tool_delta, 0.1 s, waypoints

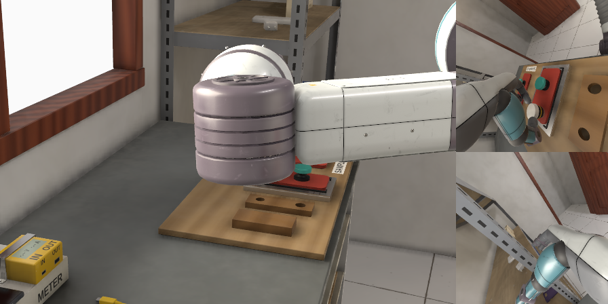R 199 121 1695, -58 39 72, 80 10 59, 119, tips 21 -14 152, 30 130 154, 6 130 155. L 96 465 1305, -31 89 33, -73 -1 -68, 22, tips 24 -28 133, 25 -86 135, 9 -55 80. Camera 535, 1 32 95, 100 -4 0

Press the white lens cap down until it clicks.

R501500499t500500500m500500500 L500500500500500500501t500500500i499498500m500502509
